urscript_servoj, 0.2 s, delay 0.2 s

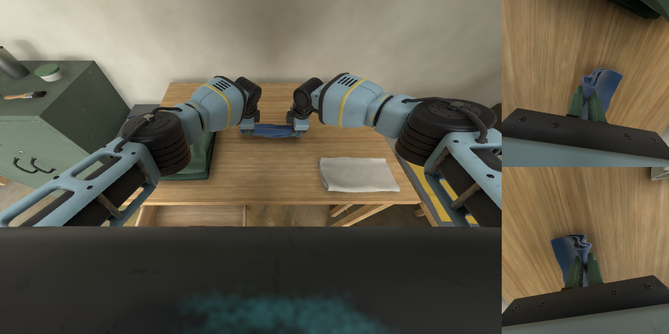R joints 102 19 -102 56 83 -64 -50, 661 -178 841, 20 -1 -98, -98 -1 -20, 10. L joints 97 -9 -91 27 75 -69 -51, 664 12 843, 21 0 -98, 98 1 21, 11. Torso joints 452. Base. Head 0 57. Camera 156 0 1353, 54 0 -84, 0 -100 0
servoj([1.7848, 0.3311, -1.7794, 0.9796, 1.4438, -1.1233, -0.8661]) # right
rq_move(231) # right
servoj([1.6964, -0.1577, -1.5809, 0.4719, 1.3055, -1.2034, -0.8834]) # left
rq_move(230) # left
set_torso([0.452])
set_base([0.000, 0.000, 0.0000])
set_head([0.0007, 1.0012])

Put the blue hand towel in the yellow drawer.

servoj([1.8853, 0.4204, -1.7550, 1.1794, 1.4624, -1.2379, -0.7828]) # right
rq_move(243) # right
servoj([1.7805, -0.0125, -1.5503, 0.8144, 1.3030, -1.3657, -0.7137]) # left
rq_move(243) # left
